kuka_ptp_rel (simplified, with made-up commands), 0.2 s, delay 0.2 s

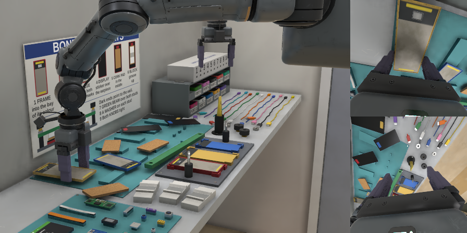R joints 131 53 -129 127 -72 16 33, 392 -279 235, 0 0 -100, -81 -58 0, 94. L joints 90 30 -124 69 -57 12 -43, 575 283 16, 0 0 -100, 7 -100 0, 74. Torso joints 588. Base. Camera -133 1186 476, 40 -87 -27, -91 -42 0

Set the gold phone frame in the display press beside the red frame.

L: PTP_REL {A1 0.59, A2 0.38, A3 0.15, A4 0.84, A5 -0.46, A6 -0.11, A7 0.22}
L: GRIP(65.6)
